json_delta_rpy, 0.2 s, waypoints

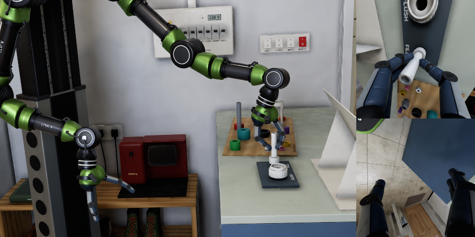R 295 -146 834, 47 28 -83, 42 76 50, 126, tips 0 -75 146, 12 74 147, -12 74 147. L 683 264 969, 23 11 -97, -86 -44 -25, 10, tips 0 14 145, 12 -12 146, -12 -13 146. Base. Camera 1333 -1201 1500, -56 79 -26, 82 57 -5

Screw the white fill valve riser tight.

{"right": {"position": {"x": 0.3, "y": 0.1, "z": -0.1}, "rotation": {"roll": 0.0, "pitch": 0.1, "yaw": 0.0}, "thumb": {"thumb_x": 0.0, "thumb_y": 0.1, "thumb_z": 0.0}, "index": {"index_x": 0.0, "index_y": -0.1, "index_z": 0.0}, "middle": {"middle_x": 0.0, "middle_y": -0.1, "middle_z": 0.0}}, "left": {"position": {"x": 0.0, "y": 2.7, "z": 0.1}, "rotation": {"roll": 0.4, "pitch": 0.6, "yaw": -38.5}, "grip": 0.00, "thumb": {"thumb_x": 0.0, "thumb_y": -12.8, "thumb_z": -5.0}, "index": {"index_x": 0.0, "index_y": 8.8, "index_z": -3.4}, "middle": {"middle_x": 0.0, "middle_y": 10.2, "middle_z": -3.9}}, "base": {"forward": 0.2, "left": 0.1, "turn_left": 0.0}}
